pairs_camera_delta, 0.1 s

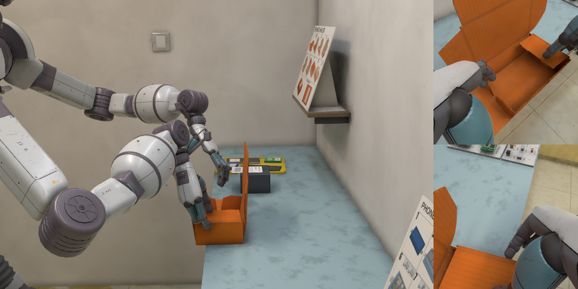R -25 205 1437, 41 76 51, -4 57 -82, 30, tips 21 23 153, 22 93 154, 9 54 93. L -81 99 1657, -42 91 -1, -86 -39 32, 119, tips 21 44 130, 30 -159 131, 5 -159 132. Base. Camera 1388, -3 -97 -24

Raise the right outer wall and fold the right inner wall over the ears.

R: position x=+0 y=+1 z=+0 rotation rx=-0.1 ry=+0.0 rz=+0.0 grip=-1 thumb thumb_x=+0 thumb_y=+1 thumb_z=+0 index index_x=+0 index_y=+0 index_z=+0 middle middle_x=+0 middle_y=+0 middle_z=+0 | L: position x=+5 y=+3 z=+1 rotation rx=-3.0 ry=-1.9 rz=-1.2 thumb thumb_x=+0 thumb_y=+0 thumb_z=+0 index index_x=+0 index_y=+0 index_z=+0 middle middle_x=+0 middle_y=-2 middle_z=-1 | base forward=+0 left=+0 turn_left=+0.0
